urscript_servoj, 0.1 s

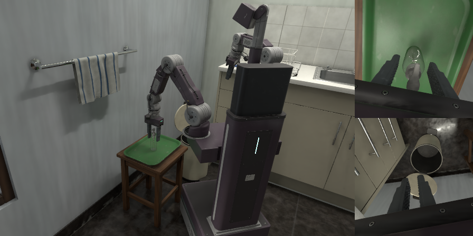R joints -12 -2 87 -4 76 -31, 411 -134 904, 32 -1 -95, -65 73 -23, 17. L joints 35 33 124 0 23 -83, 313 367 550, -1 0 -100, 74 67 -1, 56. Torso joints 345. Camera -995 601 1296, 87 -25 -41, -25 -97 5
servoj([-0.2022, -0.0329, 1.5236, -0.0749, 1.3324, -0.5485]) # right
rq_move(216) # right
servoj([0.6134, 0.5828, 2.1703, -0.0064, 0.3940, -1.4449]) # left
rq_move(125) # left
set_torso([0.345])

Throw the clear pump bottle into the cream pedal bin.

servoj([0.6135, 0.6323, 2.1738, -0.0085, 0.3359, -1.4428]) # left
rq_move(134) # left
